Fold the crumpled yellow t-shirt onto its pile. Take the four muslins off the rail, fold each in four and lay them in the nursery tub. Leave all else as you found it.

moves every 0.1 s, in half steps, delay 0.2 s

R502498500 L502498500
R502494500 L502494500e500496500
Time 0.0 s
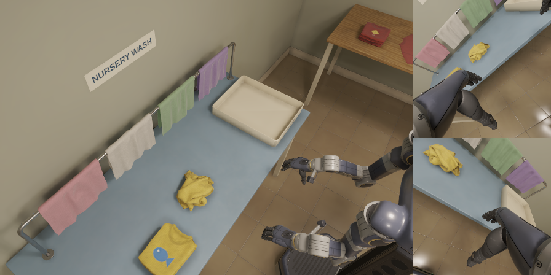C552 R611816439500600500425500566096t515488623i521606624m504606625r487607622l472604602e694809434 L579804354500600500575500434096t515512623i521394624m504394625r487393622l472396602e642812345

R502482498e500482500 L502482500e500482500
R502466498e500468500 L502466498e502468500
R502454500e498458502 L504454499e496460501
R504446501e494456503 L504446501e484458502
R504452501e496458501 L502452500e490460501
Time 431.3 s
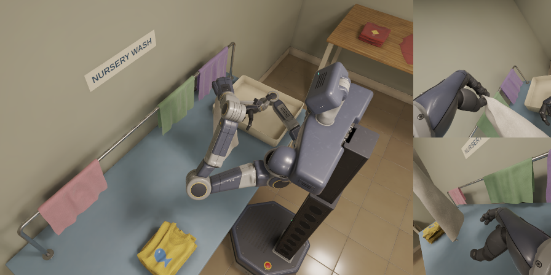C552 R546802505465539415406488532073t515503624i523591625m506591625r490540566l478539560e632812482 L518712476490582556514557419000t514463625i525453625m509450627r490457556l478458551e495743385

R474524466470500500500 L495488495
R474524466468500500500 L495488495
R475526464467500502500 L497490495
R476526466471500502500 L497490495
R487516480484500500500
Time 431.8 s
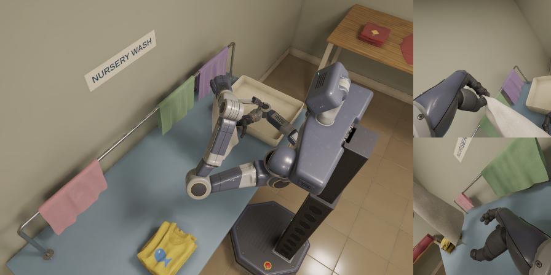C552 R538808495466511407406498534073t515503624i523591625m506591625r490540566l478539560e633811478 L516709475490582556514557419000t514463625i525453625m509450627r490457556l478458551e495742384

R499504494494502499500 L502496498
hold
hold
hold
hold
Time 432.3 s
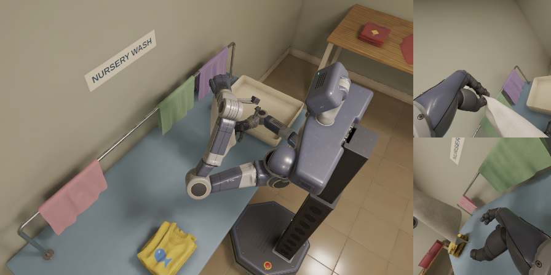C552 R536810492465503406406501535073t515503624i523591625m506591625r490540566l478539560e633811476 L515708475490582556514557419000t514463625i525453625m509450627r490457556l478458551e495741384

R502498500 L504500501
R502498502
hold
R502498500
hold
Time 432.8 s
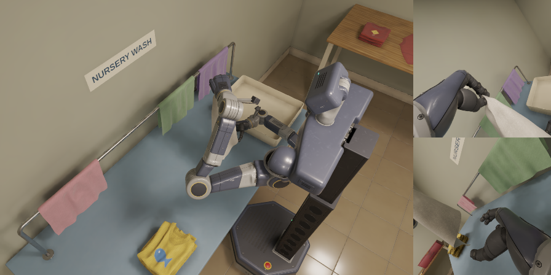C552 R536810493465504406406501535073t515503624i523591625m506591625r490540566l478539560e633811477 L515708475490582556514557419000t514463625i525453625m509450627r490457556l478458551e495741384

hold
hold
hold
hold
hold
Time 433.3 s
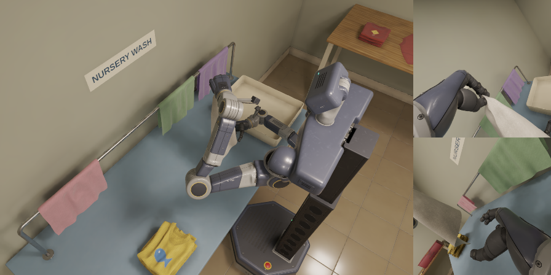C552 R536810493465504406406501535073t515503624i523591625m506591625r490540566l478539560e633811477 L515708475490582556514557419000t514463625i525453625m509450627r490457556l478458551e495741384

hold
hold
hold
hold
hold
hold
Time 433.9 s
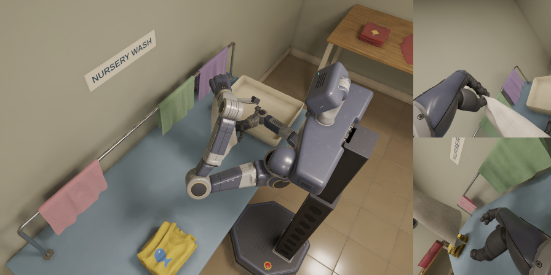C552 R536810493465504406406501535073t515503624i523591625m506591625r490540566l478539560e633811477 L515708475490582556514557419000t514463625i525453625m509450627r490457556l478458551e495741384

hold
hold
hold
hold
hold
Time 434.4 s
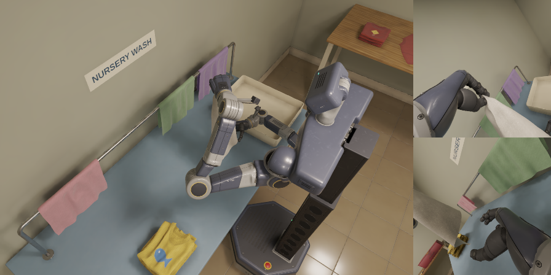C552 R536810493465504406406501535073t515503624i523591625m506591625r490540566l478539560e633811477 L515708475490582556514557419000t514463625i525453625m509450627r490457556l478458551e495741384

hold
hold
hold
hold
hold
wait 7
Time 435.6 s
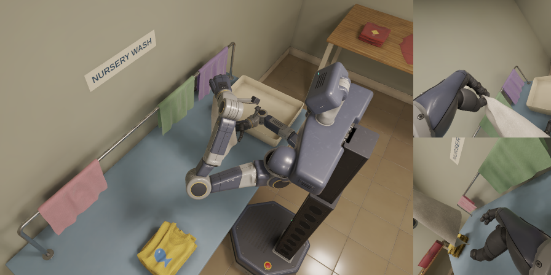C552 R536810493465504406406501535073t515503624i523591625m506591625r490540566l478539560e633811477 L515708475490582556514557419000t514463625i525453625m509450627r490457556l478458551e495741384

R499506480500502502500t500503500i500498500m500498500
R498514459500506502500t500507500i500494500m500495500
R496514453500508500500
R494512455502508500500t500505500i500495500m500495500
R490508456502508500500t500503500i500498500m500498500e504492456
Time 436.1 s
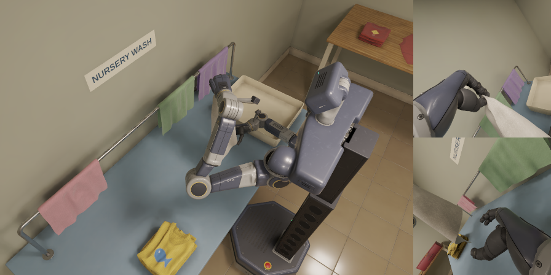C552 R535812486462503408408500538063t515508624i523586625m506587625r490540566l478539560e635811469 L515708475490582556514557419000t514463625i525453625m509450627r490457556l478458551e495741384

R486504458500506500500t501509500i500495500m500496499r500500498l501500499
R483500459t500503500i500498500m500498500r500501500l501500500
R482500457500502500500t500498500i501500500m500499500r500500501
R481500459i500502500r500500501
R481500459i500501500
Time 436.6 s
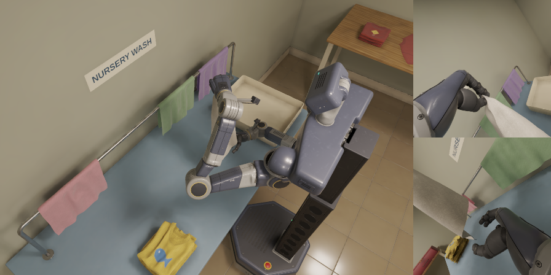C552 R530814474458504410409500542053t515514624i524582625m506583625r490540566l479539559e636809461 L515708475490582556514557419000t514463625i525453625m509450627r490457556l478458551e495741384

R479498461
R479498463
R487500478
R497500494
hold
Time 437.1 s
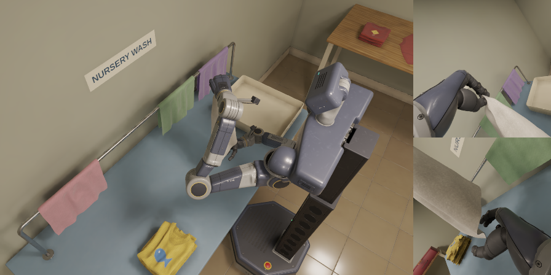C552 R524814464457504410410500543057t515511624i524583625m506583625r490540566l479539559e638809462 L515708475490582556514557419000t514463625i525453625m509450627r490457556l478458551e495741384

R504498501
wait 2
Rt500506500i500495500m500495500
hold
Ri500495500m500495500
Rt500504500i500495500m500495500
Rt500504500i500495500m500495500
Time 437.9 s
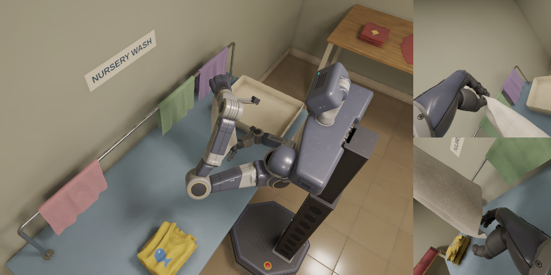C552 R524814464457504410410500543047t515516624i524578625m506578625r490540566l479539559e638809461 L515708475490582556514557419000t514463625i525453625m509450627r490457556l478458551e495741384

Ri500495500m500495500
Rt500504500i500495500m500495500
Ri500496500m500495500
Rt500504500i500495500m500495500
Rt500504500i500495500m500495500
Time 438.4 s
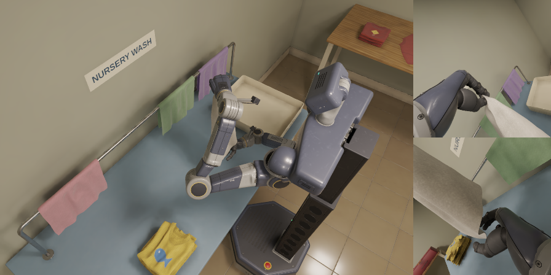C552 R524814464457504410410500543034t515521624i524571625m506570625r490540566l479539559e638809461 L515708475490582556514557419000t514463625i525453625m509450627r490457556l478458551e495741384

Rt500504500i500495500m500495500
Rt500504500i500495500m500495500
Rt500504500i500495500m500495500
Rt500504500i500495500m500495500
Rt500504500i500495500m500495500
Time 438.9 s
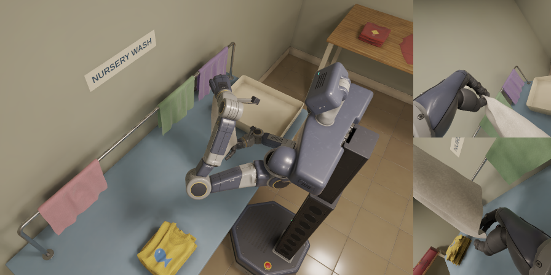C552 R524814464457504410410500543021t515527624i524563625m506562625r490540566l479539559e638809461 L515708475490582556514557419000t514463625i525453625m509450627r490457556l478458551e495741384

Rt500504500i500495500m500495500
Rt500504500i500495500m500495500
Rt500505500i500495500m500495500
Rt499505500i500495500m500495500
Rt499505500i500496500
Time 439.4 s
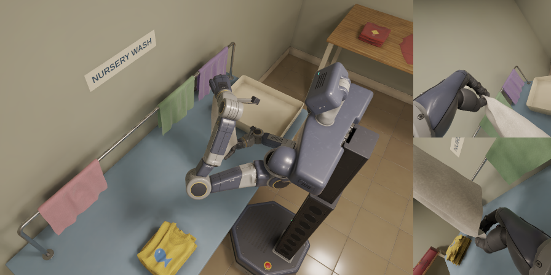C552 R524814464457504410410500543007t516533624i524555626m506555625r490540566l479539559e638809461 L515708475490582556514557419000t514463625i525453625m509450627r490457556l478458551e495741384

Rt500505500i500495499m500496500
Rt500506500i500494499m500495500
Rt500507500m500495499
Rt500510497i498495498m499494497r500500499
Rt501519494i497492497m499490495r500500497l500500498
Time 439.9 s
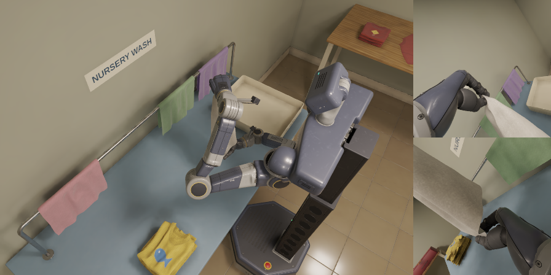C552 R524814464457504410410500543000t515535626i525550626m507551627r490540566l479539559e638809461 L515708475490582556514557419000t514463625i525453625m509450627r490457556l478458551e495741384

Rt502525491i496490496m498487493
Rr500500497l501500497
Rm497488493r500500497
Rr500500497l501501497
Rr500500497
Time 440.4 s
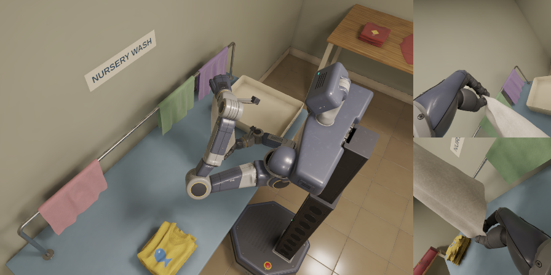C552 R524814464457504410410500543000t516535626i524548625m509550627r490540563l479539557e638809461 L515708475490582556514557419000t514463625i525453625m509450627r490457556l478458551e495741384

Rr500500497l500500498
Rr500501497l500500498
Rl500500498
R504498503r500501498l500501498 L502500498
R513488524506500499500 L485508478e505520477
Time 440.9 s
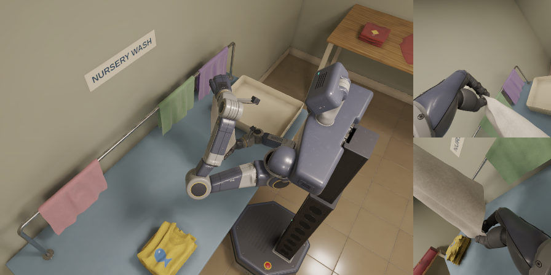C552 R524814464457504410410500543000t515535626i524548625m508550627r490540558l479540553e638809461 L515708475490582556514557419000t514463625i525453625m509450627r490457556l478458551e495741384

R525476550515502496500r499501499l500501499 L462516450498504500500e512540457
R532468561519504493500l500501499 L452524437496504499500
R532466561521506493500r500501499 L452530437494504499500
R528462558521504495500r500502499 L457532444494506499500
R527458556521504495500 L461534448494506499500
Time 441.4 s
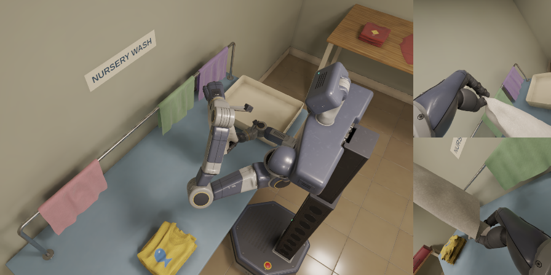C552 R530809475456516412411498545000t515535626i524548625m508550627r490542556l478541551e637809461 L507713464492583555512556418000t514463625i525453625m509450627r490457556l478458551e498752375

R523456552521504495500 L464538455494504499500
R520454543519504495500 L467540459494504499500
R515452534519504495500 L472542466494504499500
R512452530521504495500 L476544470494504499500e521534483
R509448525525502497500 L479550477494504501500e522536485
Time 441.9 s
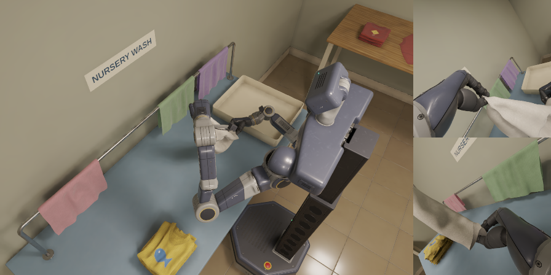C552 R535798489453535419413494548000t515535626i524548625m508550627r490543556l478541551e635811470 L496724451495586552509552415000t514463625i525453625m509450627r490457556l478458551e504764370

R507442521530498500500 L482554481494504501500e523540493
R505436519532498502500 L484560484496504499500e527544496
R506432517532498502500 L484566486496504499500
R506428515532498502500 L486572486494504501500
R504424515530498502500 L488574488494504501500
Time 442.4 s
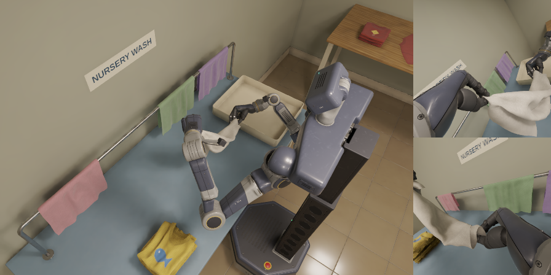C552 R537783496453556432413482546000t515535626i524548625m508550627r490543556l478541551e631811489 L490740445498588548505548413000t514463625i525453625m509450627r490457556l478458551e511776367

R503424510530498502500e470466613 L489574490496504499500
R501426508532498502500e467454610 L491574491496506499500
R501428508532500502500e459446603 L495572493494506501500
R499430504530500504500e455438595 L499568496494504501500
R498434502527496506500e457438577 L502564500
